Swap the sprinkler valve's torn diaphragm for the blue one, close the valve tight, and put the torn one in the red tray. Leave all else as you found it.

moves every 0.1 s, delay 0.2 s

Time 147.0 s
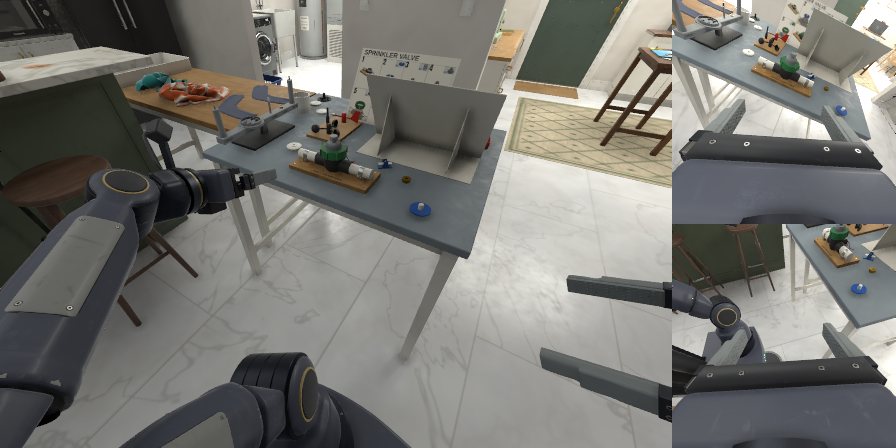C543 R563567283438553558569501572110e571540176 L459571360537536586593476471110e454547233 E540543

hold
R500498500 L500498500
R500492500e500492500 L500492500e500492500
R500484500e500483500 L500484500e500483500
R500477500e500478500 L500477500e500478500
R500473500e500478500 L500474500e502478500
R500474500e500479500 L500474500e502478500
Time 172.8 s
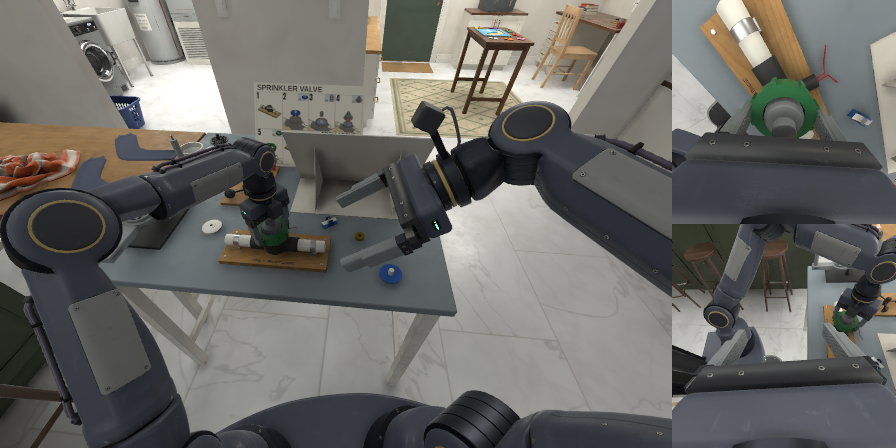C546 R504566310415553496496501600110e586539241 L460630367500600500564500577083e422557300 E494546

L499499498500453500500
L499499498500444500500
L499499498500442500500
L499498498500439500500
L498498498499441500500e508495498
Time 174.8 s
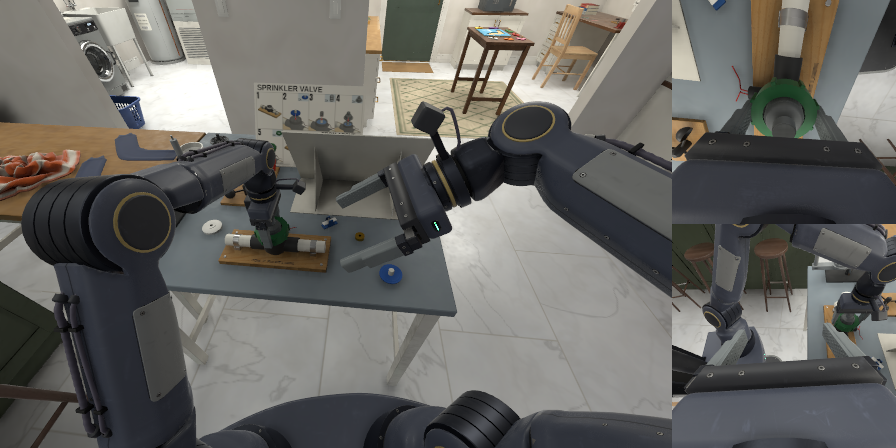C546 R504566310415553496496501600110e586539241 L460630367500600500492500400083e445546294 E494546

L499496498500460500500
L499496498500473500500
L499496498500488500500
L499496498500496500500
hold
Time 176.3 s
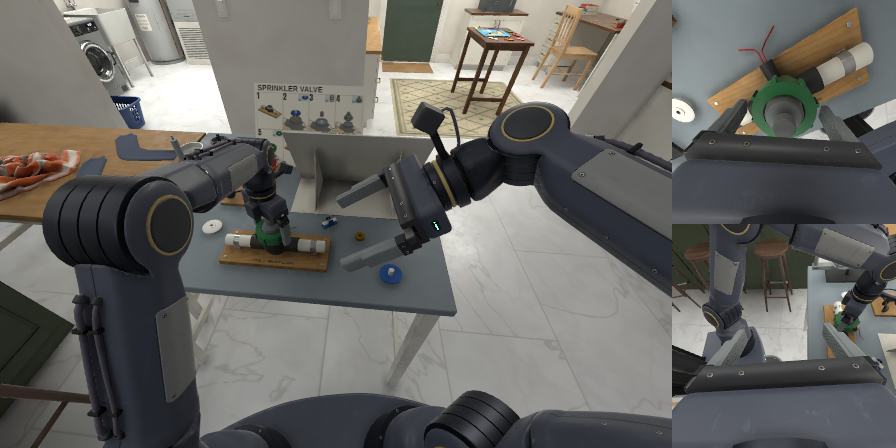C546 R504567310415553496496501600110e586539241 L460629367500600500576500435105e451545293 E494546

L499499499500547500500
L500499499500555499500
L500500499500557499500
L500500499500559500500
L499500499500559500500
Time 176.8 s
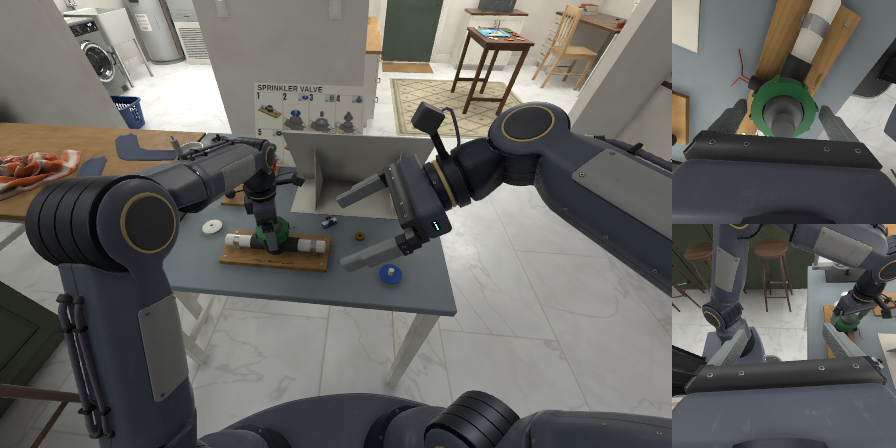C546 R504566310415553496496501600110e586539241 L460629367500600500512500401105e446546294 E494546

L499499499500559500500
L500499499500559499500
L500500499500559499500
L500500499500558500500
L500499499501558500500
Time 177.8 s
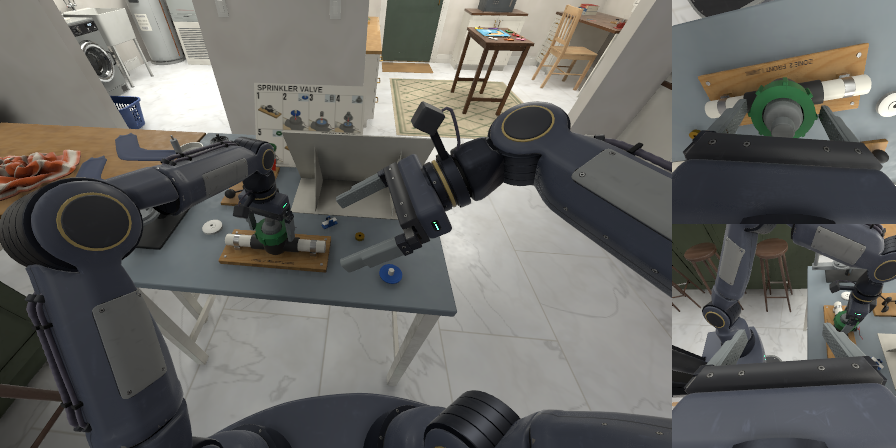C546 R504566310415553496496501600110e586539241 L460630367500600500407500536105e433550296 E494546

L500500499500558500500
L500499499500559500500
L500500499500558500500
L500500499500558500500
L500500499500550500500
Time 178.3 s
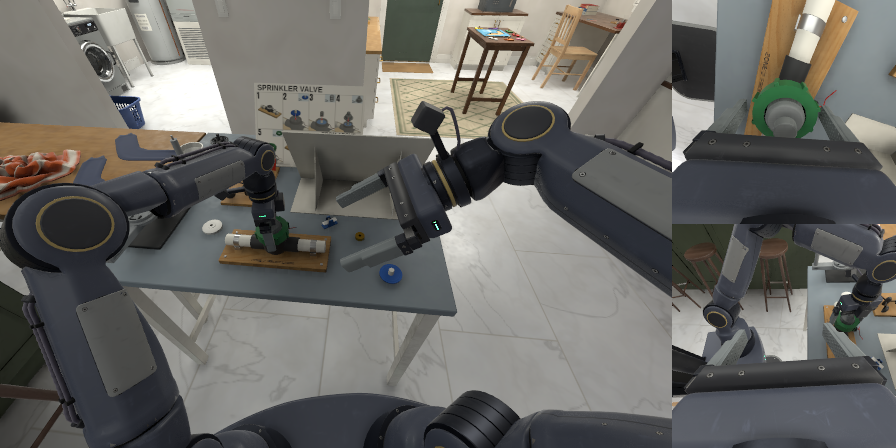C546 R504566310415553496496501600110e586539241 L460630367500600500498500600105e426553298 E494546

L500499499500539500500
L500499499500525500465
L500499499500511500500
hold
hold
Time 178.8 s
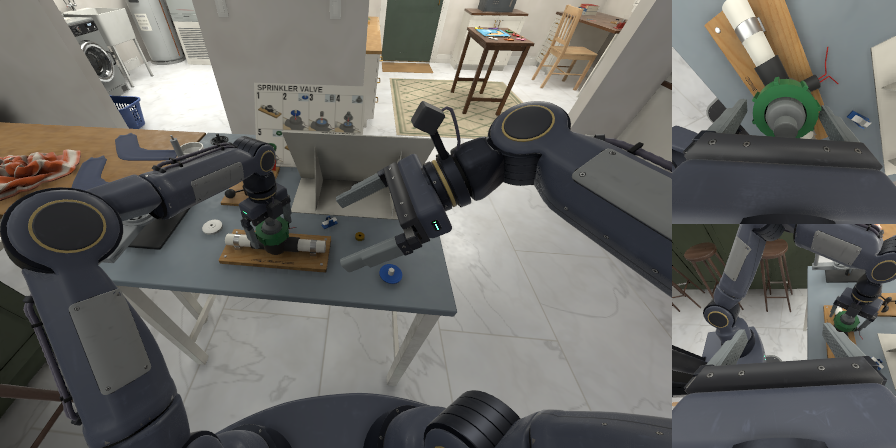C546 R504566310415553496496501600110e586539241 L460630367500600500562501578105e423556300 E494546

hold
hold
L498499498500499500500
hold
L498499498500493500500
L499499498500481500500
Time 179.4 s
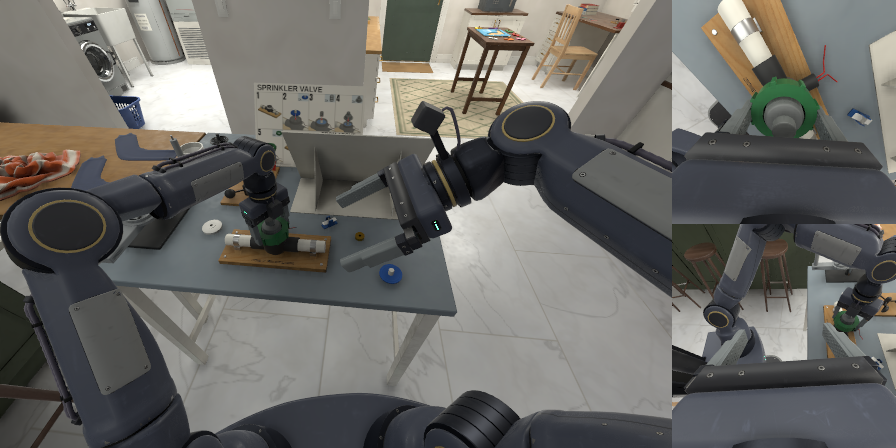C546 R504566310415553496496501600110e586539241 L460630367500600500564500577083e422556300 E494546

L499499498500466500500
L498499498500453500500
L498499498500445500500
L498499498500441500500e508494497
L498499498500441500500
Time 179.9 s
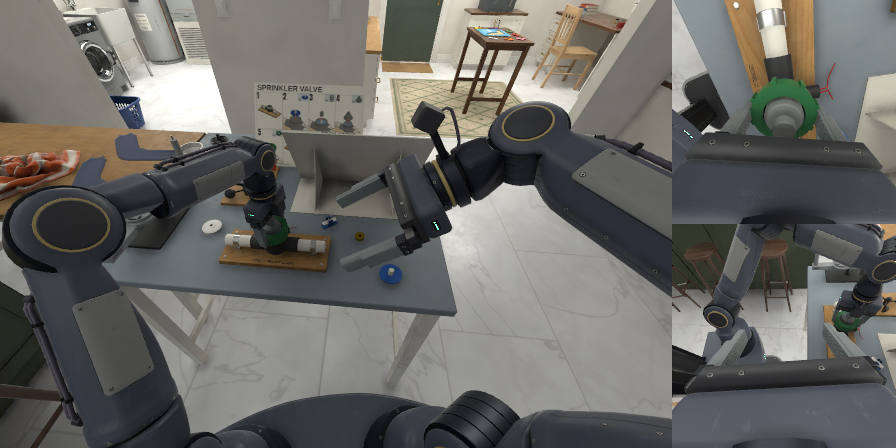C546 R504566310415553496496501600110e586539241 L460630367500600500534500594083e425555299 E494546

L498498498500441500500
L498498497500440500500
L498498497500440500500
L498498497500440500500
L498498497500440500500
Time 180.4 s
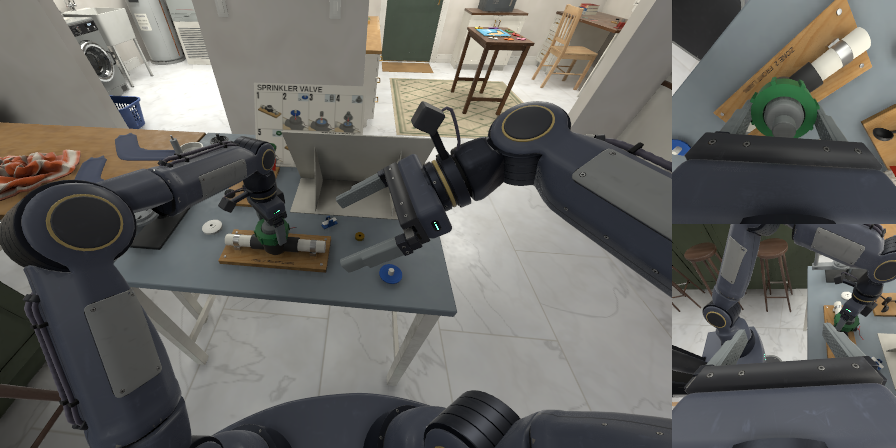C546 R504566310415553496496501600110e586539241 L460630367500600500428500569083e430551297 E494546

L499498497500441500500
L499498497500440500500
L499498497500440500500
L499497497499440500500
L499497497499440500500
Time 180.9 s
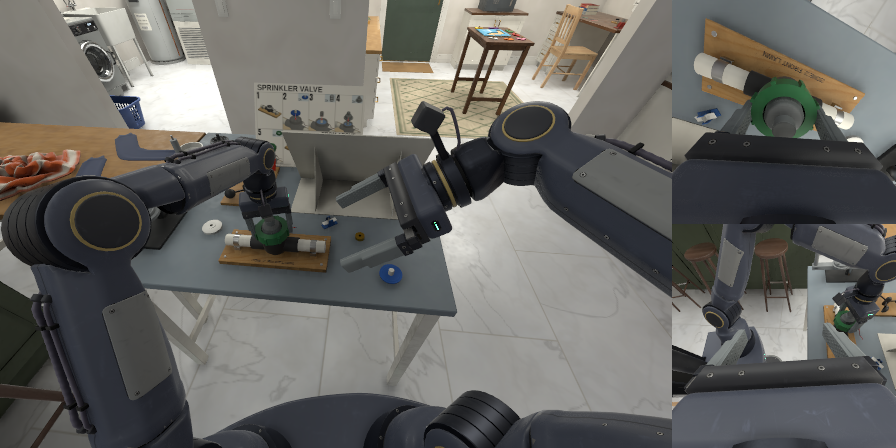C546 R504566310415553496496501600110e586539241 L460629367500600500402500479083e437548295 E494546

L499497497500440500500e510497498
L499497497500439500500
L499497497500440500500
L499497497500441500500
L499497498500441500500
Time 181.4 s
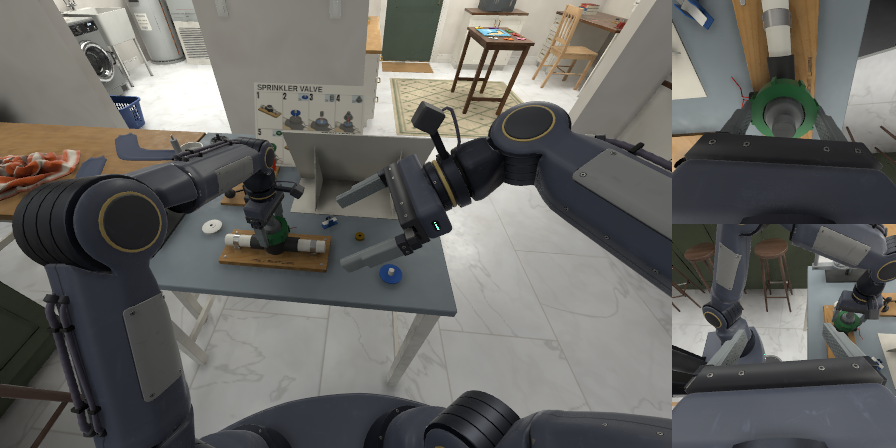C546 R504566310415553496496501600110e586539241 L460629367500600500472500404083e443546294 E494546

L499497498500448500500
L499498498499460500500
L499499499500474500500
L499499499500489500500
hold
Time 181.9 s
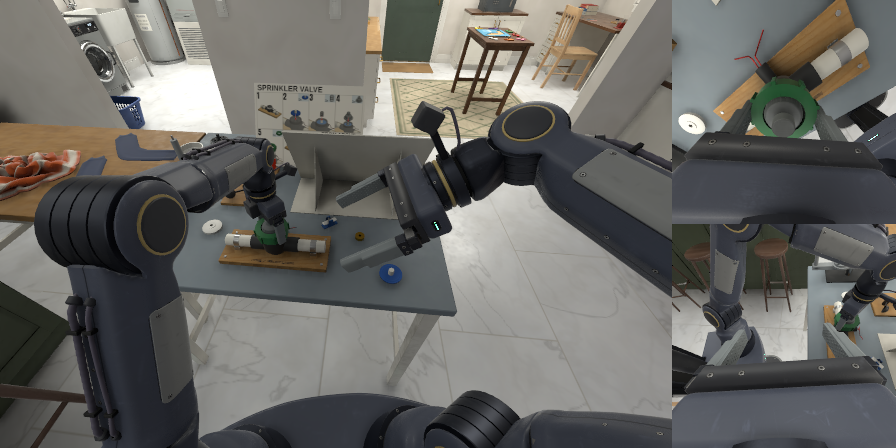C546 R504566310415553496496501600110e586539241 L460629367500600500570500429083e450545293 E494546

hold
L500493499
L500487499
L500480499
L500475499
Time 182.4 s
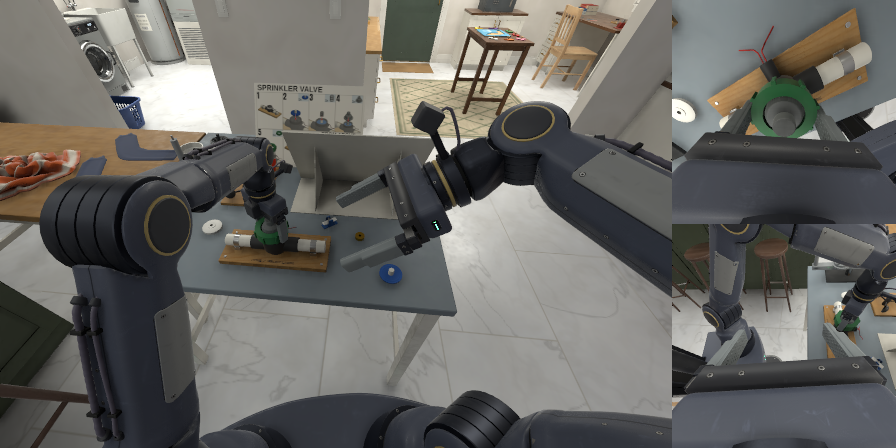C546 R504566310415553496496501600110e586539241 L460628367500600500577500436083e451545293 E494546

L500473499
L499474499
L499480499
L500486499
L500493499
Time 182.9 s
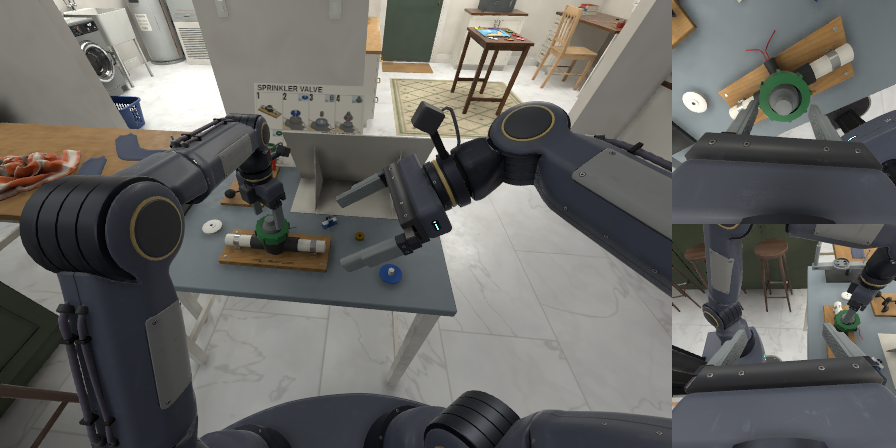C546 R504566310415553496496501600110e586539241 L460617367500600500577500436073e450543290 E494546

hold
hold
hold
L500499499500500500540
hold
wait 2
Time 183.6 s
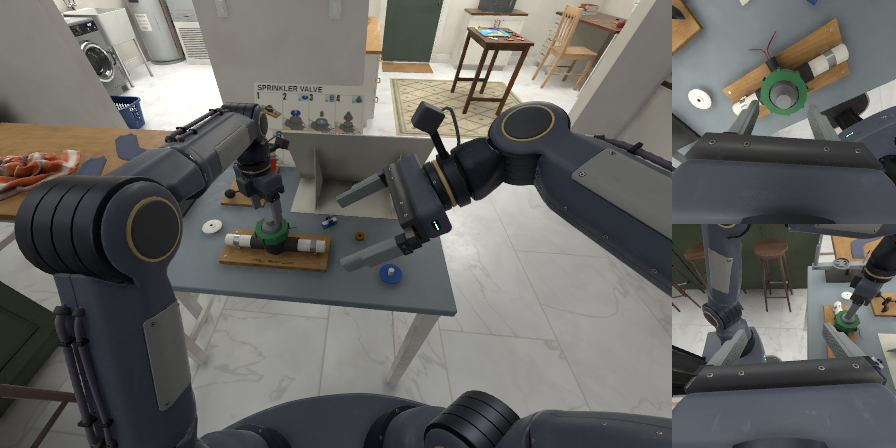C546 R504566310415553496496501600110e586539241 L460612367500600500577500436070e450543290 E494546

hold
hold
hold
hold
L499501499500504500500
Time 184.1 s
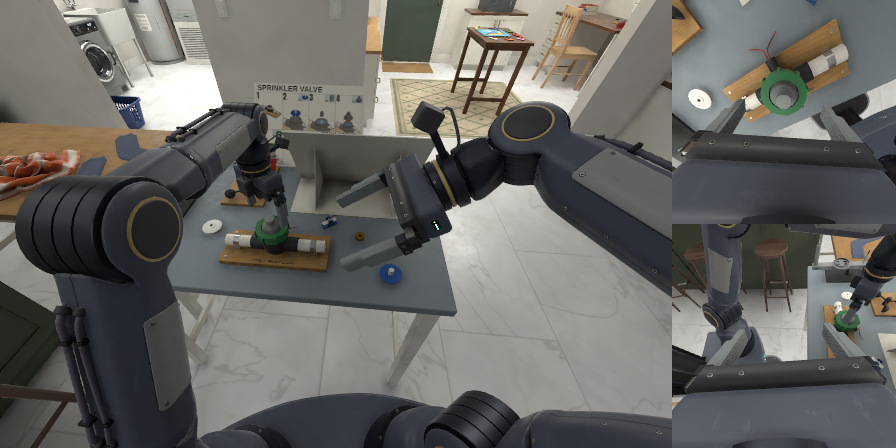C546 R504566310415553496496501600110e586539241 L460612367500600500577500436110e450543290 E494546

L499504499500512500500
L499509499500524500500
L500513500500536500500
L500516500500544500500
L500517499500546500500
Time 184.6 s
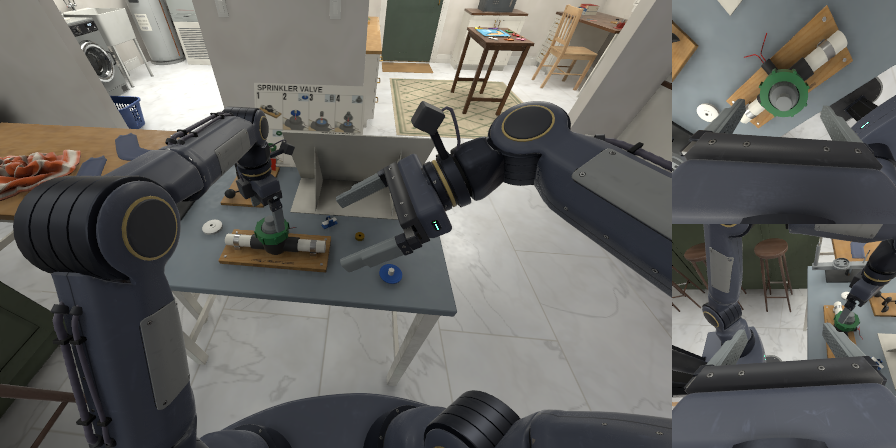C546 R504566310415553496496501600110e586539241 L460615367500600500558500419110e449543290 E494546

L500518499501538500500
L500521499501521500500
L500521499500508500500
L500517499
L500510499500500499460
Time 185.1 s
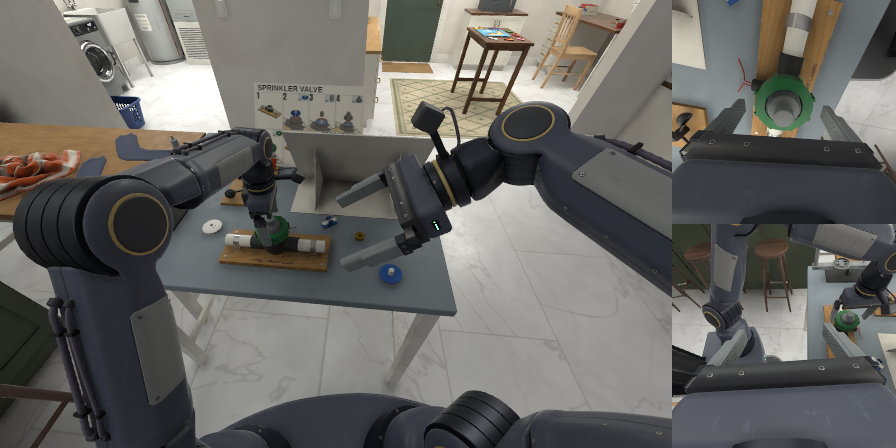C546 R504566310415553496496501600110e586539241 L460625367499600500501500400110e445545293 E494546

L500504499
hold
hold
hold
L499499499
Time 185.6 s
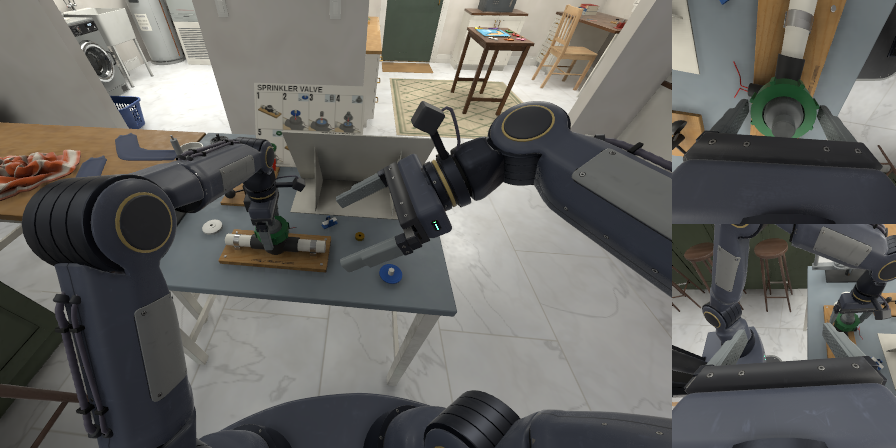C546 R504566310415553496496501600110e586539241 L460629367500600500500500400100e445546294 E494546

hold
hold
L499499499500496500500
L499498499500489500500
L499498499500479500500
L499497499500468500500
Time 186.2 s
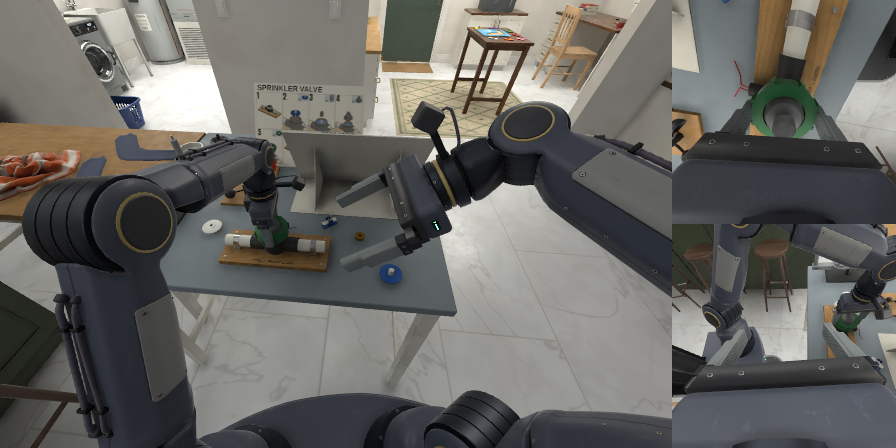C546 R504566310415553496496501600110e586539241 L460629367500600500502500400083e445546294 E494546

L499497499500464500500
L499497499500458500500
L499496499500456500500
hold
L499498499500478501500
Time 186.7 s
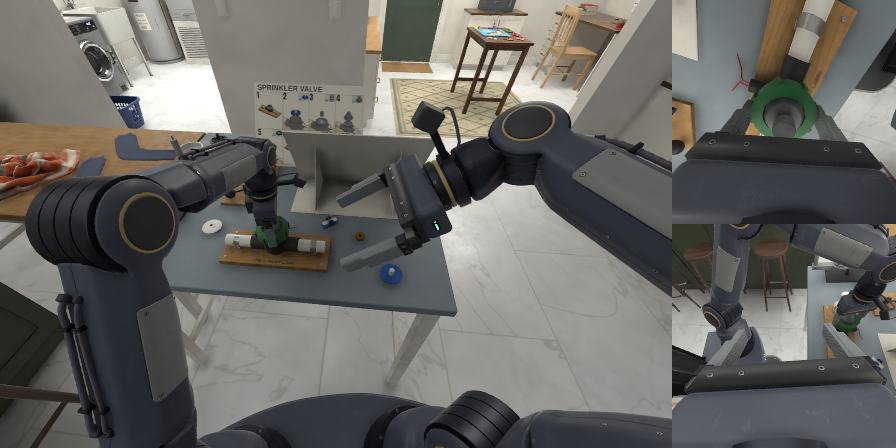C546 R504566310416553496496501600110e587539241 L461629367500600500515500401083e446546294 E494546

hold
hold
L499494499
L499487499
L500480499
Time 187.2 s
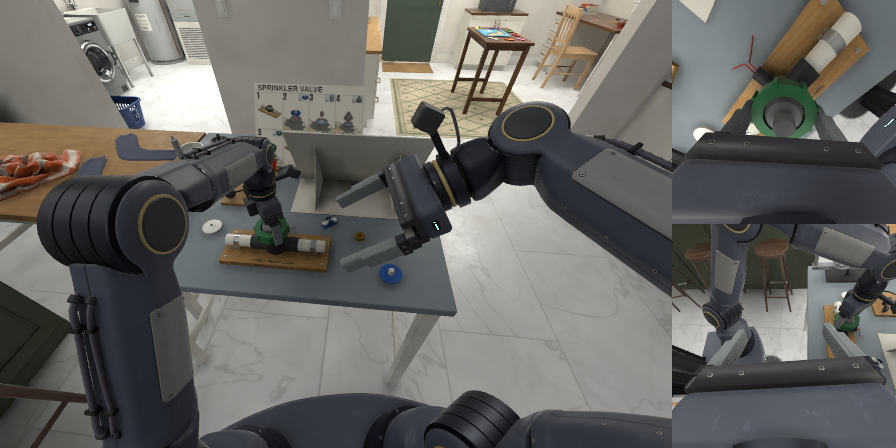C546 R504566310415553496496501600110e586539241 L460628367500600499551499414083e449545294 E494546

L501475499
L500473499
L500474499
L500479499
L500485499
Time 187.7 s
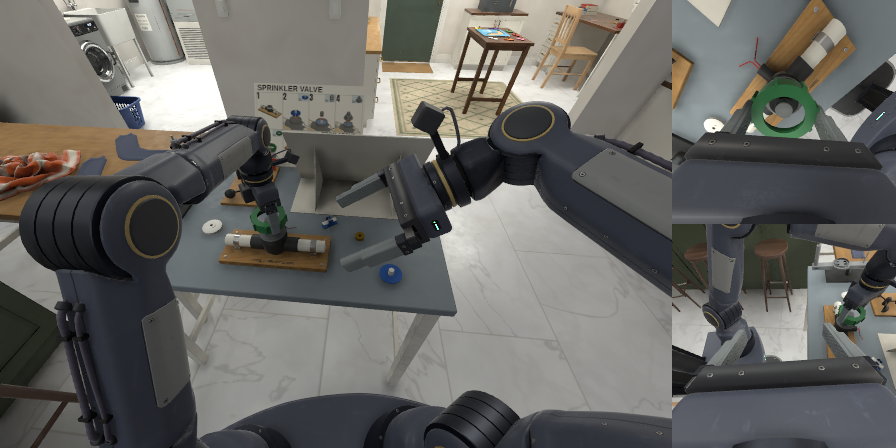C546 R504566310415553496496501600110e586539241 L460617367500600500550500414083e449544291 E494546

L499492499
hold
hold
L500500499
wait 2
R495504504500501499460 L500491499
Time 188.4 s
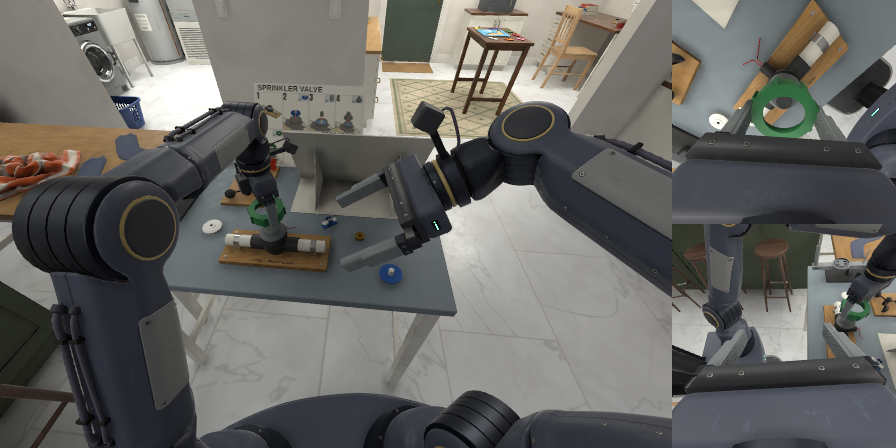C546 R504566310415553496496501600110e586539241 L460612367500600499550499414083e449543290 E494546

R490509511500503497460 L499482499
R483515519499505495460 L493471499
R478519526499507494500 L485467498
R473524532499508493460 L470478496501497500500
R471526534499509493464 L457497495500495500500
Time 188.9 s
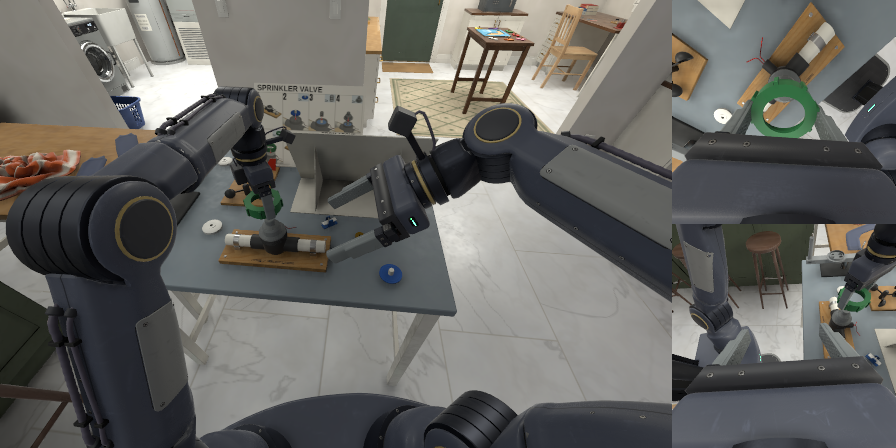C546 R501570315418557499500502600100e584538246 L459605367500600499550500413083e448543290 E494546

R469528536499509492500 L451513494500494500500
R469528537499509492500 L452523494500495500500
R470527537499510492500 L453527494500495501500
R471526536499510492500 L454526494500495501500
R471527536499510492500 L455527494500495500500e480505502
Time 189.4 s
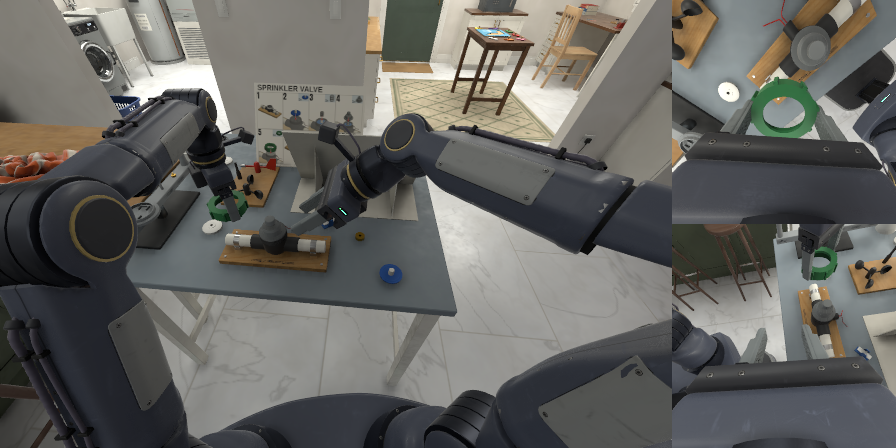C546 R484586335428569509517504599050e574534265 L436607365500600500557500418083e441542287 E494546

R470528536499509491500 L455529494500495500500
R470527536499509491500 L457530495500495500500
R471527536500509492500 L462531495501495500500
R474525533500509493500 L469534496
R478521528500508494500 L477536497
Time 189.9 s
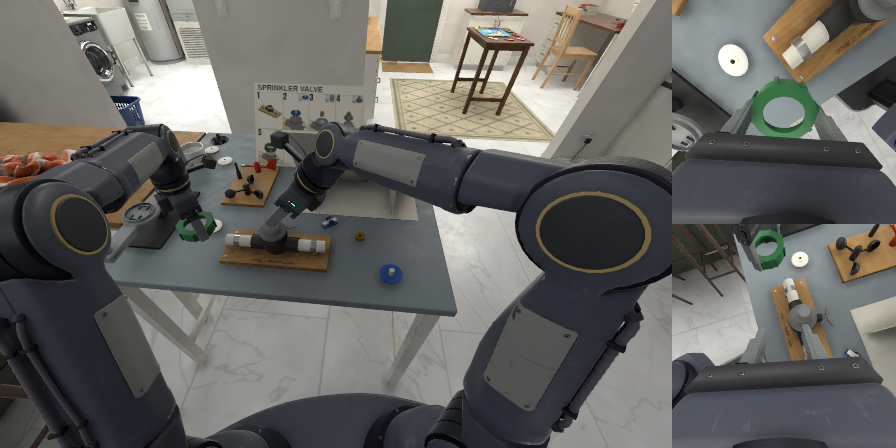C546 R469600355442579518533503594050e555536285 L413622362500600499564499423083e432544288 E494546

R484515521500506495500 L488538498
R490510514500504497500 L496538498
R496504506500502499500 L500532499
L501525499
R501498500 L501515499
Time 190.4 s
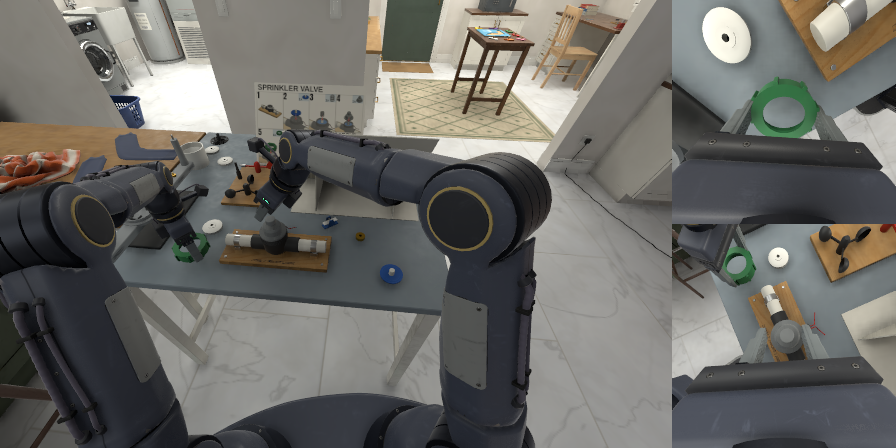C546 R460609367452584523543500590050e538541295 L405642361500600500566500425083e427549293 E494546

L502510499
L501504499
hold
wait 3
R501498498
hold
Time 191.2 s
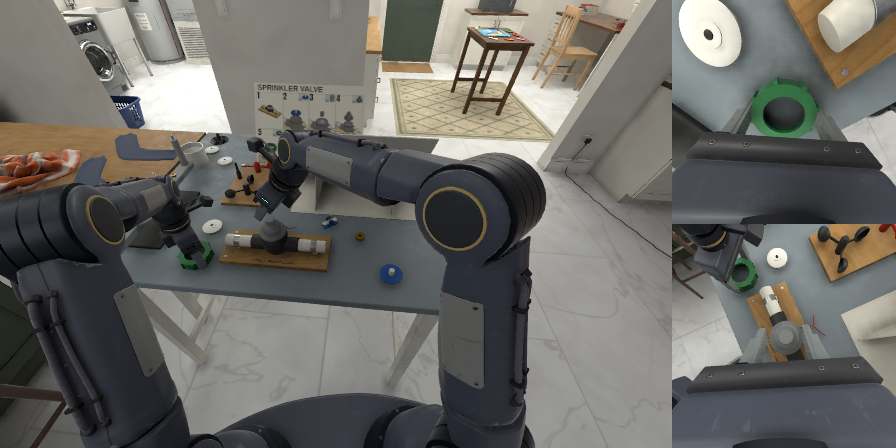C546 R459609367452584523543500590050e537542295 L405649361500600500566500425083e427552296 E494546

hold
hold
L501500499500499500527
hold
L501500499500500500500
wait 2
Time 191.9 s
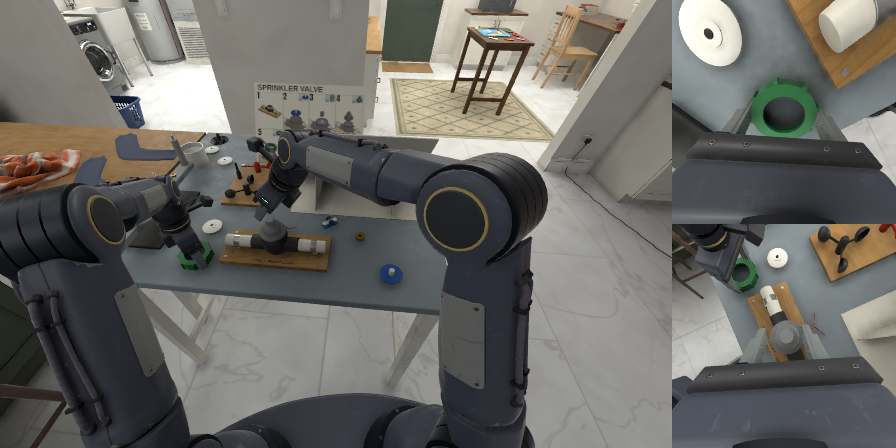C546 R459609367452584523543500590050e537542295 L405649361500600500566500425085e427552297 E494546

hold
R501503499 L500495500
R502509499 L500487499
R502515499 L500478499
R502518499 L501470499
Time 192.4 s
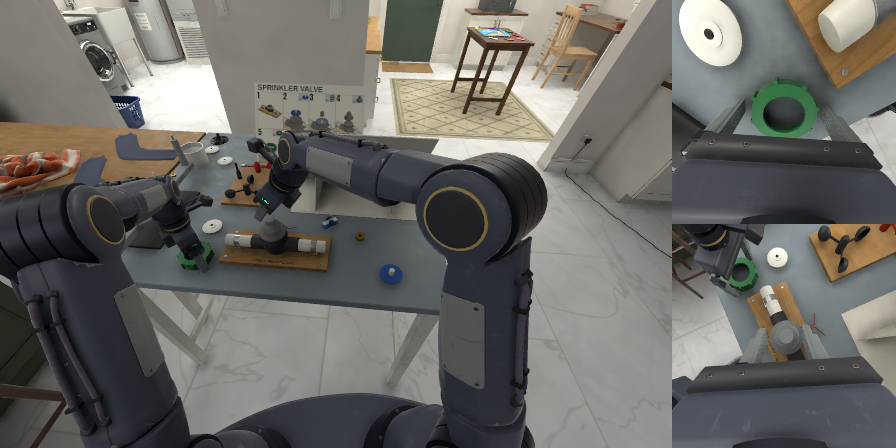C546 R460609367452584523543500590050e537542295 L405649361500600500566500425110e427552296 E494546

R501518499 L501469499
R501514499 L500474499
R501508499 L500484498
R501503499
hold
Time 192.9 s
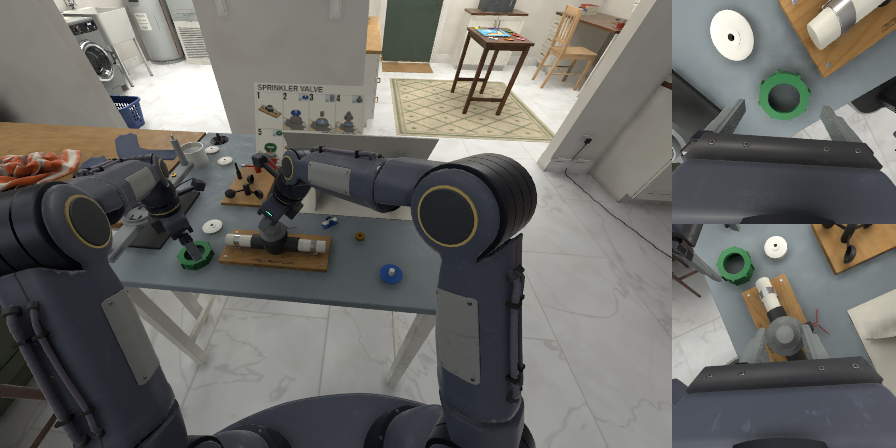C546 R460618367452584523543500590050e537543297 L404636361500600500566500425110e428548292 E494546

hold
R501499499500500500461
hold
hold
hold
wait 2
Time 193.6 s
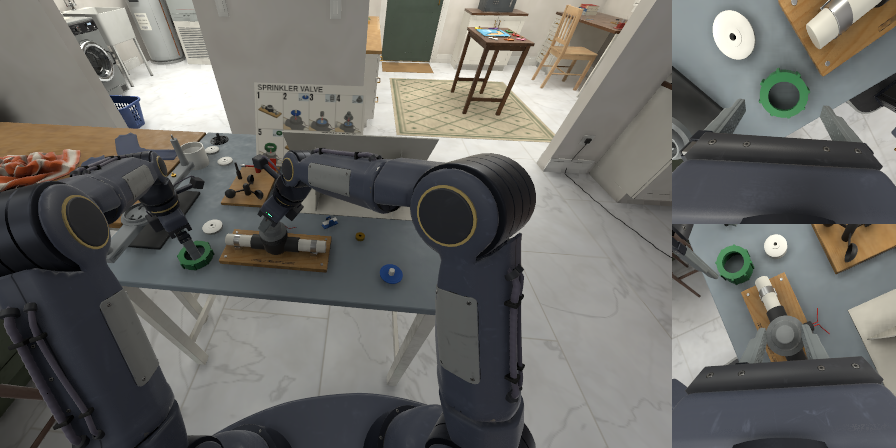C546 R460619367452584523543500590050e537543297 L404634361500600500566500425110e428548291 E494546

hold
hold
R501497499
R501492499
R500485499
R500479499
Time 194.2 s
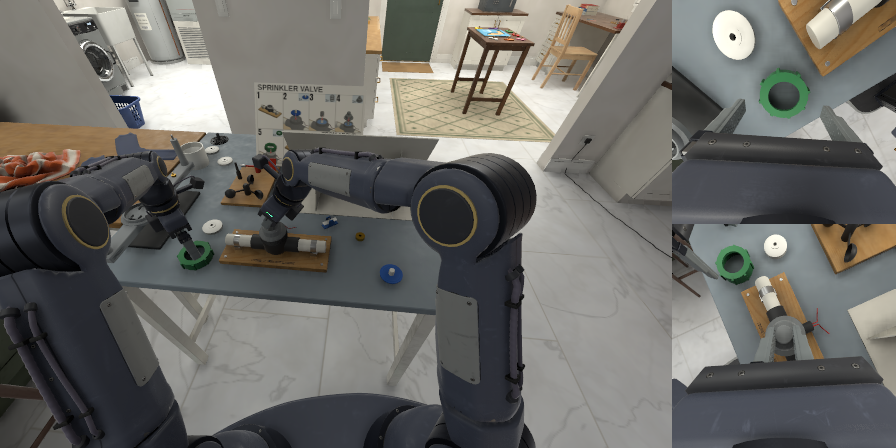C546 R460618367452585523543500590024e537543297 L404634361500600500566500425110e428548291 E494546

R501479499
R501483499
R501489499
R501495499
hold
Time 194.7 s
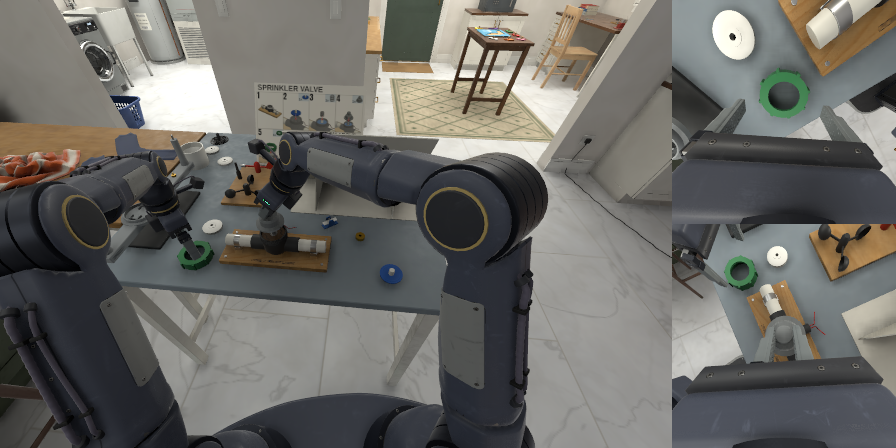C546 R460610367452584523543500590024e537542295 L404634361500600500566500425110e428548291 E494546

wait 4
L502499500
hold
hold
hold
R501491499 L508497496502499499460
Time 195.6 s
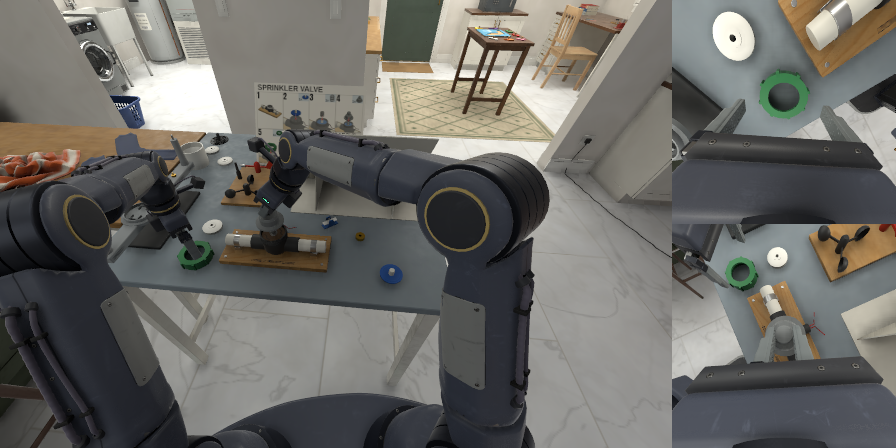C546 R460609367452584523543500590024e537541295 L405634361500600500566500425110e428548291 E494546

R502481499 L517494494503499497460
R508469498 L528490492506498495460
R516465496 L537488492508497493500
R532476493500503500500 L547485492509496491460
R546495491500505500500 L552484495510496490460
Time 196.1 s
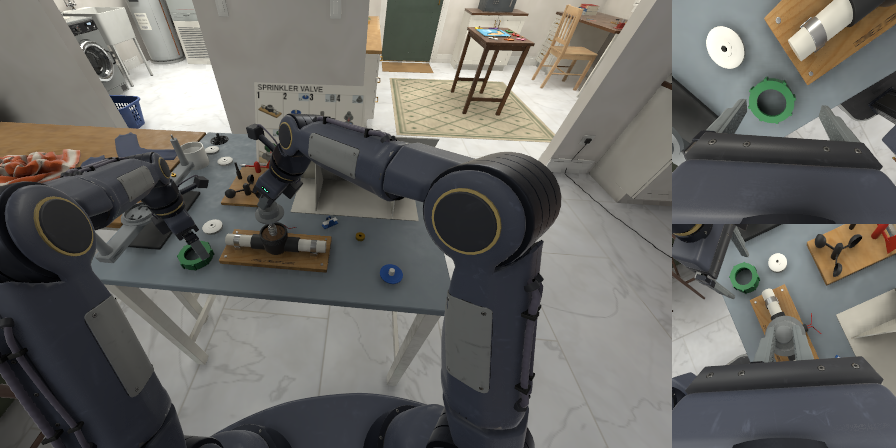C546 R461602367452584523543500590024e539540293 L411632359504600504567500426106e429544287 E494546

R551511491500506500500 L554483500510496490464
R552520491500505500500 L554483505511496490500
R550525491500504499500 L552483510511496490500
R550526490500505499500 L551483513511496489500
R547527491500505500500 L546484515509497490500
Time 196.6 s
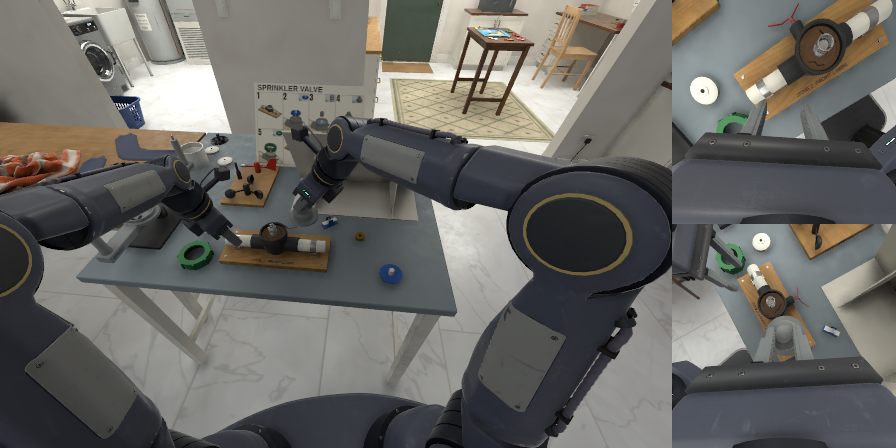C546 R483601363453584527550500587024e553535284 L437625359520595523573501431048e430537273 E494546

R545530492500505500500 L539486515508497492500
R538534493499504500500 L529490513506498494500
R528536494 L519493509505498496500
R516539496500501499500 L509496505
R508541497 L503498501501500499500
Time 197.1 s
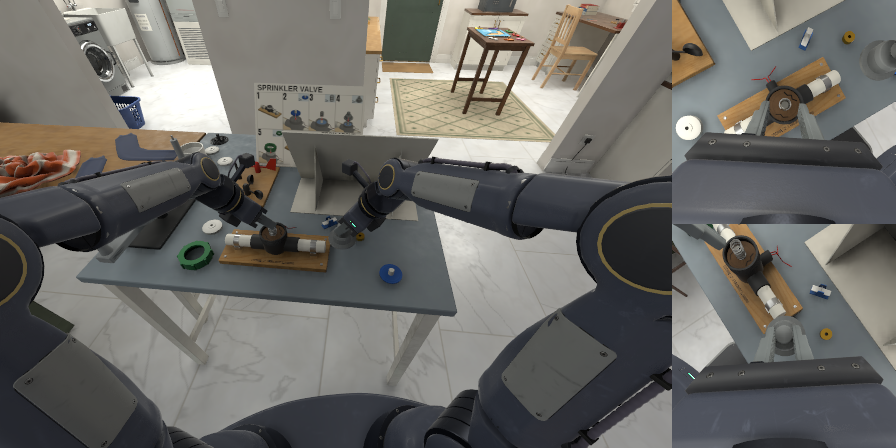C546 R506617359456584531557500582024e564534277 L459617366532587538577500436041e432536272 E494546

R502534498
R500526499
R500517499
R501512499
R500505499
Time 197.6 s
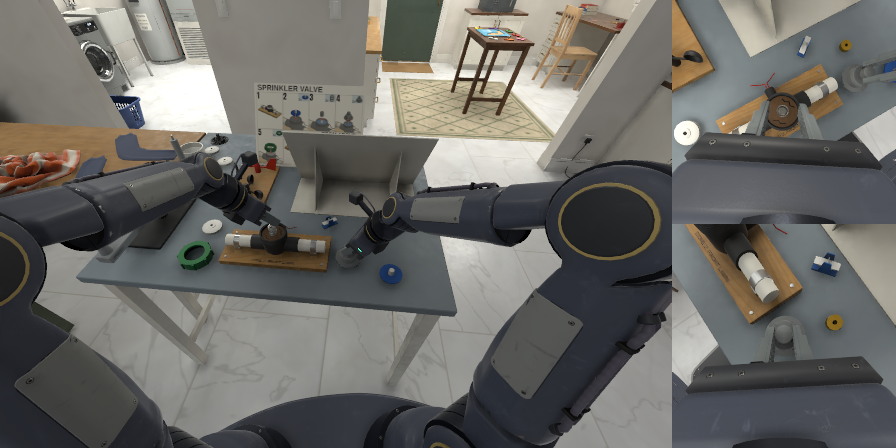C546 R511636358457585531558500582024e564537285 L461617367534585541577500436041e432536272 E494546

hold
R500500499
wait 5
L499499499
hold
hold
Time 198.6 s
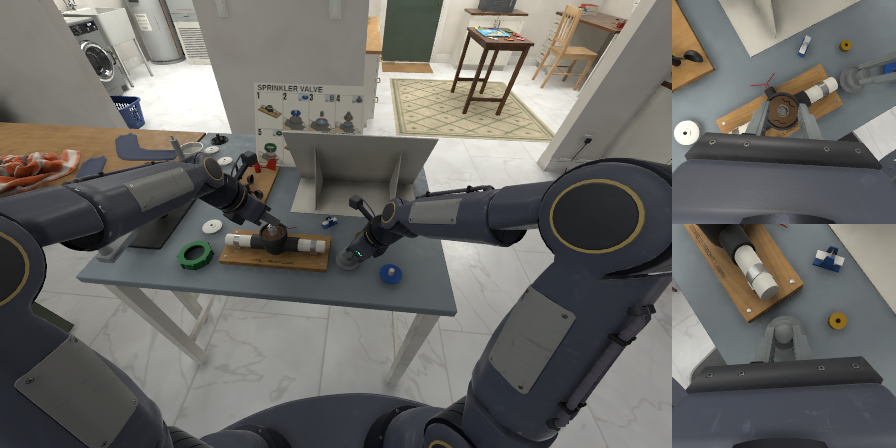C546 R511639358456585531558500582024e564538287 L461617367534585541577500436041e432536272 E494546

hold
R500500499500500500526
hold
hold
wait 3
R500496500 L500503499
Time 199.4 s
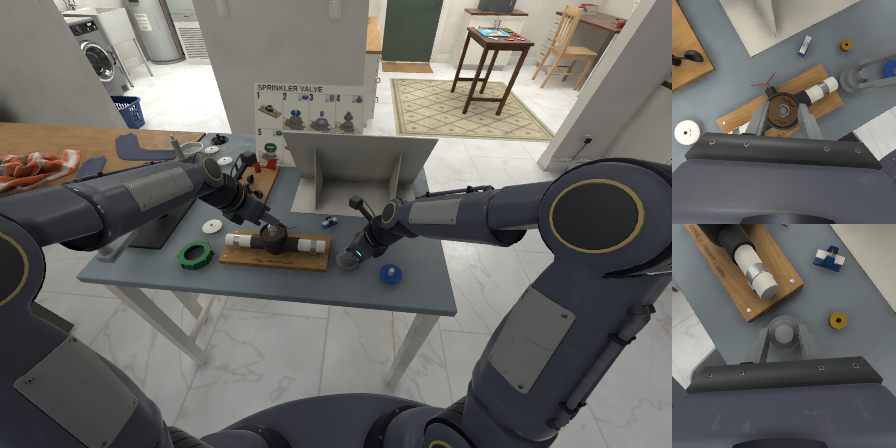C546 R511639358456585531558500582041e564538287 L461617367534585541577500436041e432536272 E494546

R500490500 L500509500
R500483499 L500515500
R500477498 L501519499
R500477498 L501518499
R501481499 L500514499
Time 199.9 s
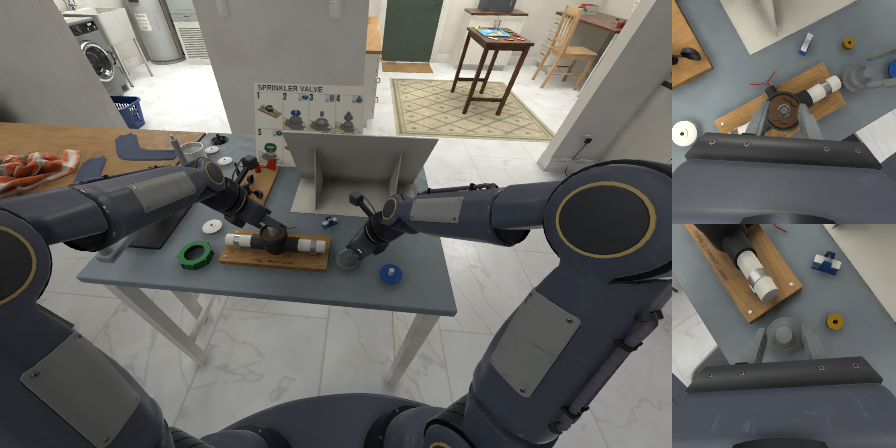C546 R511636358457585531558500582050e564537285 L461619368534585541577500436041e432537273 E494546

R500489500 L500508499
R500495499
L500500499
hold
L500499499500500500469
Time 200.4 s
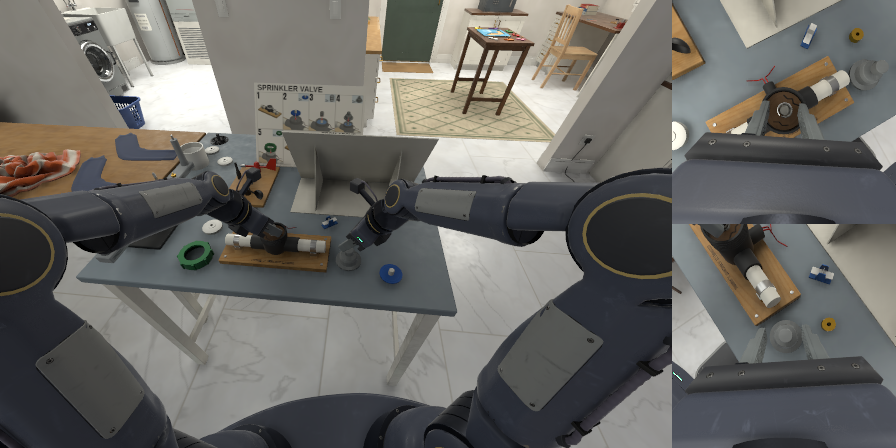C546 R511627358457585531558500582050e565535280 L461627368534585541577500436041e432538276 E494546

hold
hold
hold
hold
hold
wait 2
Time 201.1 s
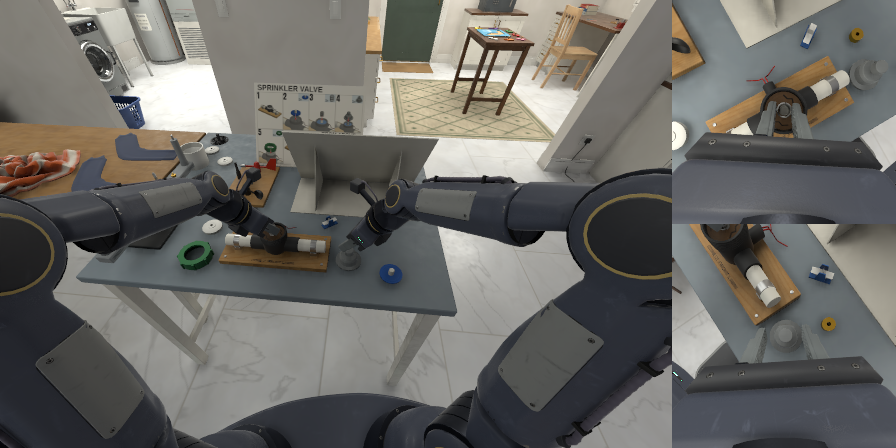C546 R511627357457585531558500582050e565535280 L461627368534585541577500436021e432538276 E494546

L500495499
L500487499
L500481499
L500480499
L500485500
hold
